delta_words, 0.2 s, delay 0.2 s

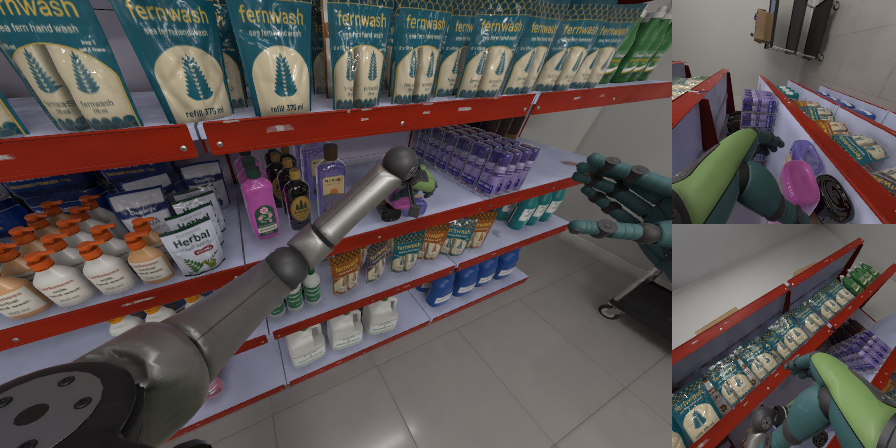R 318 143 250, -81 -8 58, 57 -35 74, 96, tips 15 -12 123, 21 106 124, 4 106 125, -13 107 122, -28 104 102. L 221 350 595, -10 77 62, -98 3 -21, 94, tips 15 6 125, 21 -102 125, 4 -104 125, -12 -105 122, -28 -103 103. Camera 465, 0 61 79, 100 0 0

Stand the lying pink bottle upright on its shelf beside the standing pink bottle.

R right 0 L left 12 down 20 away 64 tipnear 3 open 2t500505498i500498500m500501500r500500500l500500500
